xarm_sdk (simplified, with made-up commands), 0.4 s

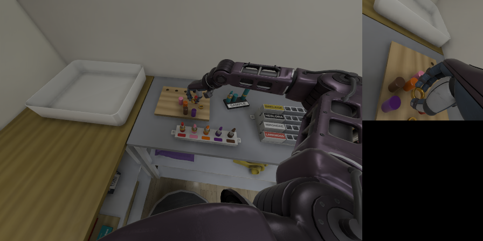R 517 -181 102, 1 0 -100, 79 61 1, 19, tips 13 23 104, 20 54 106, 6 55 105, -8 35 48, -18 34 44. Head -14 54. Camera 122 -20 529, 56 -14 -81, -25 -97 0
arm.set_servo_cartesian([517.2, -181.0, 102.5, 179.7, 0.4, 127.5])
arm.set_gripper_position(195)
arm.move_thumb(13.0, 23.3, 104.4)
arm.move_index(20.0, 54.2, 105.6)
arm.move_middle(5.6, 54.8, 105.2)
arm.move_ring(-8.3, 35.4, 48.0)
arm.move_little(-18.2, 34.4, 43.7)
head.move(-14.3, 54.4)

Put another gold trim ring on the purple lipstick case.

arm.set_servo_cartesian([423.4, -223.6, 107.2, 180.0, 0.1, 127.6])
arm.set_gripper_position(43)
arm.move_thumb(13.9, 34.9, 101.6)
arm.move_index(19.2, 48.9, 104.3)
arm.move_middle(5.3, 50.2, 104.1)
arm.move_ring(-8.2, 36.1, 47.3)
arm.move_little(-18.1, 35.1, 43.0)
